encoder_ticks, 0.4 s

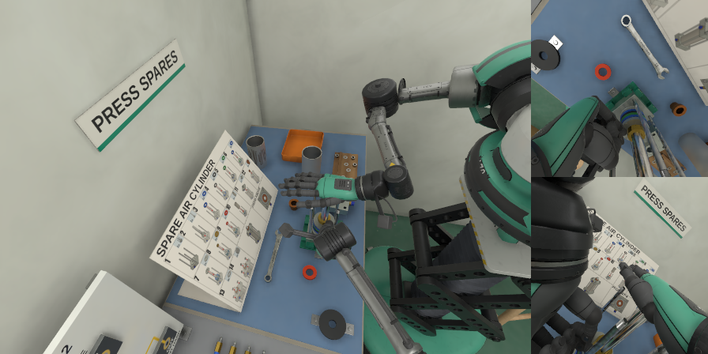R joints 77 17 -93 117 7 -99 94, 459 66 152, 45 1 -89, 89 0 45, 30, tips 55 104 74, 27 143 97, 4 153 101, -18 144 98, -40 123 85. L joints 52 58 -58 117 86 -72 136, 411 82 97, -4 -91 -41, -2 -41 91, 0, tips 21 -44 80, 18 -47 124, 6 -44 75, -10 -40 66, -22 -39 60. Torso joints 262. Base. Camera 426 465 729, 25 -63 -74, -96 -26 -10
2923,2245,993,3383,2123,920,3121,30,55,104,74,27,143,97,4,153,101,-18,144,98,-40,123,85,2635,2709,1386,3374,3032,1234,3600,0,21,-44,80,18,-47,124,6,-44,75,-10,-40,66,-22,-39,60,262,0,0,2048

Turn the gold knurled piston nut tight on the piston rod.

2917,2247,975,3381,2101,926,3136,30,55,104,74,26,143,97,4,153,101,-18,145,98,-40,123,85,2665,2676,1361,3351,3041,1218,3569,0,21,-45,80,17,-47,124,6,-43,75,-10,-40,66,-22,-38,60,262,0,0,2048
